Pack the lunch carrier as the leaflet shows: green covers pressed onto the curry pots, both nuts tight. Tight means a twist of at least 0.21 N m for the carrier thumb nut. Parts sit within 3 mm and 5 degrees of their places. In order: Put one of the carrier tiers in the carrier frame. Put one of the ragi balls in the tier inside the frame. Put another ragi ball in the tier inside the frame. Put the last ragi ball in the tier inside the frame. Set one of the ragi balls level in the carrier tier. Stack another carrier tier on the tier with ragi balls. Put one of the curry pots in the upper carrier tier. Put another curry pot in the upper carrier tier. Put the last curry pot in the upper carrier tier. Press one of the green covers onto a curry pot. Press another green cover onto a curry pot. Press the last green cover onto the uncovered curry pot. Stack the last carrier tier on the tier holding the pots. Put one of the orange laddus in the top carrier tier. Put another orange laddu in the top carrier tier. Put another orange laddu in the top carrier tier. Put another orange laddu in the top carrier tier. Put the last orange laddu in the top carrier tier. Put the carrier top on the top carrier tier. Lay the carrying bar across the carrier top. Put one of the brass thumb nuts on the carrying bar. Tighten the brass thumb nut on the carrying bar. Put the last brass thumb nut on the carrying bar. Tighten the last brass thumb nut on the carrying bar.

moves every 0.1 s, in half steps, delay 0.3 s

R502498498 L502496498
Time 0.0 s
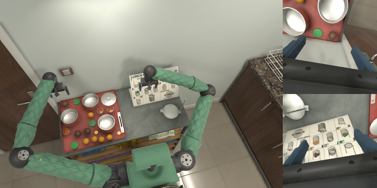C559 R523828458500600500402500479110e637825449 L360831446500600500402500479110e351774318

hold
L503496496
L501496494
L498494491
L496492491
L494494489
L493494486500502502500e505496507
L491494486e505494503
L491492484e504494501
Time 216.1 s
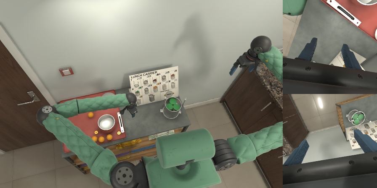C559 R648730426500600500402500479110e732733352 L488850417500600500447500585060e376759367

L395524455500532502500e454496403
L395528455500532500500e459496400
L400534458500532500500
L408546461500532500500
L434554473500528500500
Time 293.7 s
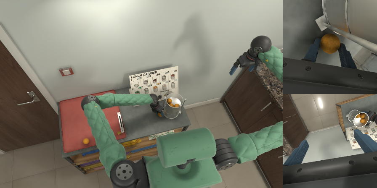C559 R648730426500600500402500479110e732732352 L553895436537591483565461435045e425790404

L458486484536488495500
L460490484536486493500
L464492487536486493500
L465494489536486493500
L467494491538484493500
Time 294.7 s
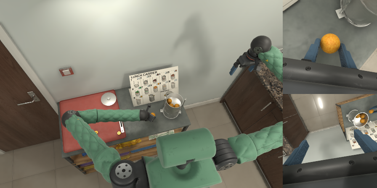C559 R648730426500600500402500479110e732733352 L534890430543582539576490436045e397799379

L469498492536478491500
L469500492536478491500
L473504493532480492500
L477510493528482493500
L480514496522484494500
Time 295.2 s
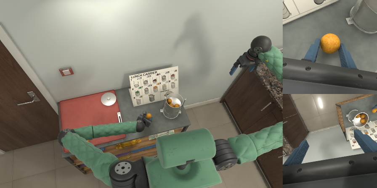C559 R648730426500600500402500479110e732733352 L528889429539565565585502447045e390820356

L484518497517488495500
L490512498513492498500
L495506497506496499500
hold
hold
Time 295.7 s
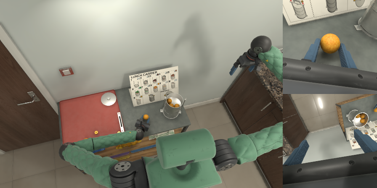C559 R648730426500600500402500479110e732733352 L521892428530544585593507464045e390835340

hold
L498504498
L498510498
L498512498
L498508498
L498504498
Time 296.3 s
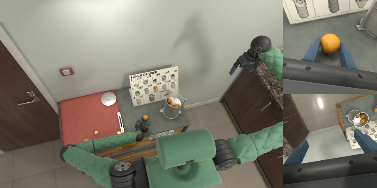C559 R648730426500600500402500479110e732732352 L521894428529541586593508465045e391837339

L498502498
hold
hold
L501500496500500500511
hold
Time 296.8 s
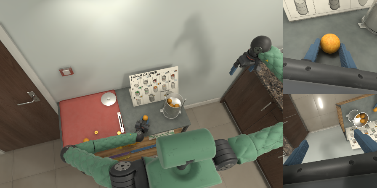C559 R648730426500600500402500479110e732732352 L521896428529541586593508465045e392838338

L498498498
hold
hold
hold
L499498496495494503500
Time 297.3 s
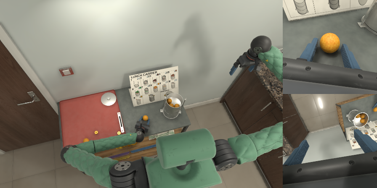C559 R648730426500600500402500479110e732732352 L521896428529541586593508465056e392838338

L499496496489488506500
L499494496480482506500
L499494496474478509500
L499494494470476508500
L499494494470474508500
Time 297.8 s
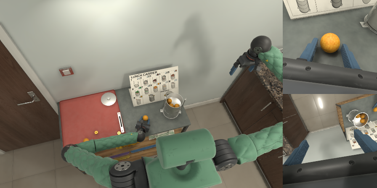C559 R648730426500600500402500479110e732732352 L521896428523547586595509470056e393838340

L499494496470474506500
L499494496471474504500
L499492496469474502500
L499492496469474502500
L500492498469474500500
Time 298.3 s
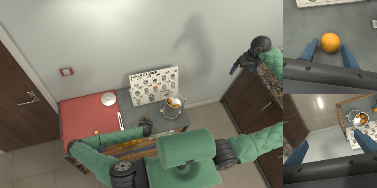C559 R648730426500600500402500479110e732732352 L521895427502568573599509489056e400840348

L500494500470474498500
L500494500470474496500
L500494500471472494500
L498494498471472492500
L498496498471474490500
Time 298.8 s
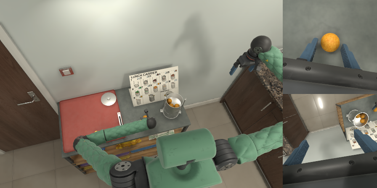C559 R648730426500600500402500479110e732732352 L521894427488585551599509509056e408842355

L498496500472474488500
L498496502472472488500
L498496502474472487500
L500496500474474485500
L498498500476474485500
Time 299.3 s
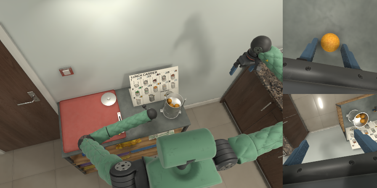C559 R648730426500600500402500479110e732732352 L521894427486596524595506531056e415846358

L496498499477474483500
L496500499477472481500
L496500499479474482500
L498500500483476484500
L498498500487480485500
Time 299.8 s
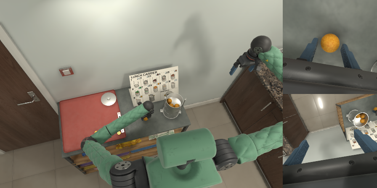C559 R648730426500600500402500479110e732732352 L521894428496600502587503550056e419850356

L498498498490486488500
L496498497493490493500
hold
hold
hold
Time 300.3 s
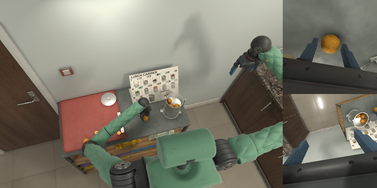C559 R648730426500600500402500479110e732732352 L520894428511598487575500566056e420854351

L500498500500500498491
L502498500
L500498500500500500500
Le513506505
L498498498
hold
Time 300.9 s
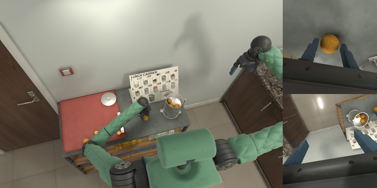C559 R648730426500600500402500479110e732732352 L521894428513598486574500567047e421855351

hold
hold
L498496498500500500492
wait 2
L498498498
L498490498
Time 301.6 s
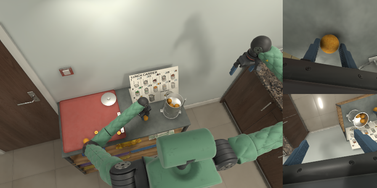C559 R648730426500600500402500479110e732732352 L521894428512598486574500567047e421856350

L498476498
L498456498
L498438498e497480528
L500418498500490500500e477454546
L500398500500476500500e462428560
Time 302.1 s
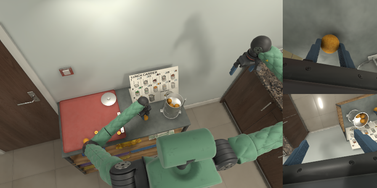C559 R648730426500600500402500479110e732732352 L521892428512598486574500567041e421855351

L502390500500464500500e461422562
L506386501500460498500e472426560
L518388504498460498500e481426564
L527388507498460500500e499434565
L539392510498460500500e512430574
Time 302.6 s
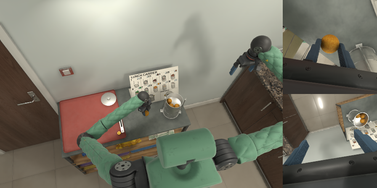C559 R648730426500600500402500479110e732732352 L521868428514598489560500580041e414842361

L553400512500460500500e526440574
L566410517500460500500e537434581
L578422519500460498500e556448578
L587436523500460498500e573462574
L595452525500460500500e577456574
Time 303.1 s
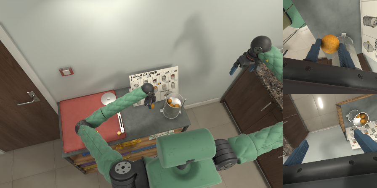C559 R648730426500600500402500479110e732733352 L531842432517598495528500596041e413825377

L600462528500460500500e586458572
L602474528500460498500e594478559
L605484527500460498500e605502547
L605490527500460498500
L599502524500464500500
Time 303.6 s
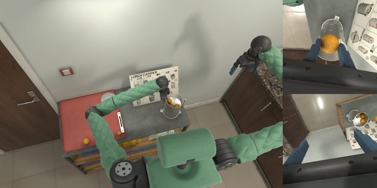C559 R648730426500600500402500479110e732732352 L552829438518598501496500600041e429812396

L589516522502470500500
L570530518502480500500
L543540511
L522544504500498498500
L506538499
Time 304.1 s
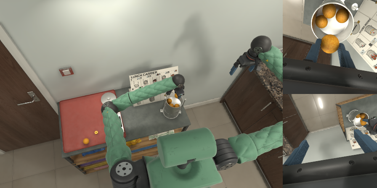C559 R649730426500600500402500479110e732732352 L581830446517598507463500593041e454813406

L500526498
hold
hold
hold
hold
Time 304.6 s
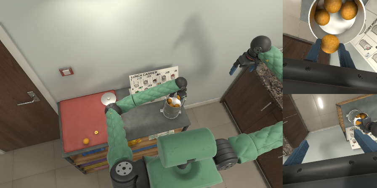C559 R648730426500600500402500479110e732732352 L585840447517598507461500592041e460818405

L498510498
L496528497
L497548495
L499558496
L500556498
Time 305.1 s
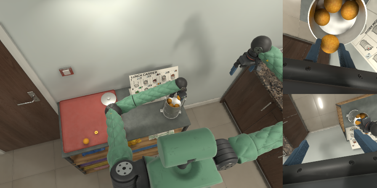C559 R649730426500600500402500479110e732732352 L586842447517598507461500592041e460818404

L502546498
L502532498
L501522496
L498512498
L498506498
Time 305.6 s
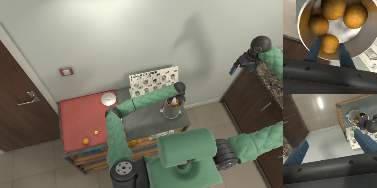C559 R648730426500600500402500479110e732732352 L586855447517598507461500592041e460824401

L498502500
hold
hold
hold
L498496498500500500503
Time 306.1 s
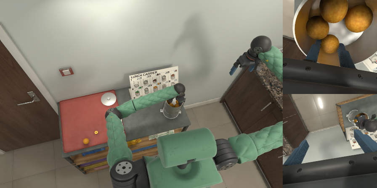C559 R648730426500600500402500479110e732732352 L586859447517598507461500592041e460826400

hold
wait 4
L499488496
L498476498
L496456497
L493440495
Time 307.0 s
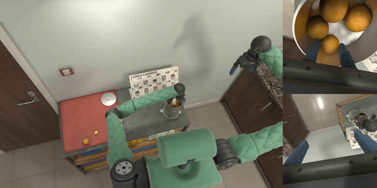C559 R648730426500600500402500479110e732732352 L586858447517598507461500592044e460826400

L482416490
L466402485e482458519
L441412478500494500500
L421440468500488500500
L403470462500484500500
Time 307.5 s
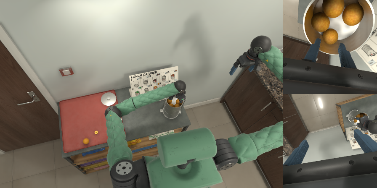C559 R648730426500600500402500479110e732732352 L585847447517598507461500592044e459822402

L392488458500482502500
L386502457500482502500
L389506455498482502500
L389512455498482502500
L386512457500482500500
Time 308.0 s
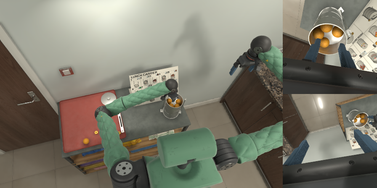C559 R648730426500600500402500479110e732732352 L564833439516598509451500587044e441818398

L388514457500482500500
L386514457498482502500
L389516455498482502500
L390518458500482502500
L390520458500482502500
